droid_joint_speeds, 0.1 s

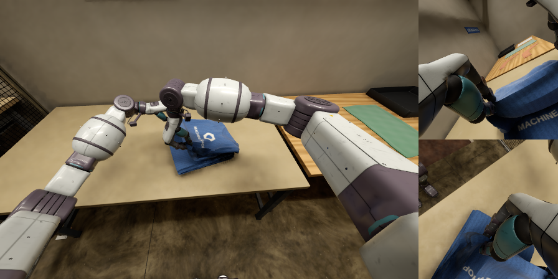R joints 94 21 -82 99 80 -87 -29, 606 65 169, 13 -46 -88, -25 84 -48, 3, tips 22 41 154, 29 65 154, 7 63 155. L joints 59 35 -32 83 105 -61 -61, 786 115 178, 15 -52 -84, -23 80 -55, 0, tips 22 -42 153, 30 -61 155, 4 -59 154. Torso joints 505. Base. Head -5 48. Camera 177 -7 673, 67 -6 -74, -9 -100 0

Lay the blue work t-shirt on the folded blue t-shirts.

[0.00, -0.22, -0.19, -0.14, -0.14, -0.03, 0.12, 1.00, 0.000, 0.000, 0.000, 0.000, 0.000, 0.000, 0.000, 0.000, 0.000, -0.19, 0.01, 0.14, -0.08, 0.16, -0.02, -0.33, 1.00, 0.000, 0.000, 0.000, 0.000, 0.000, 0.000, 0.000, 0.000, 0.000, 0.001, 0.000, 0.000, 0.00, 0.00, 0.00]
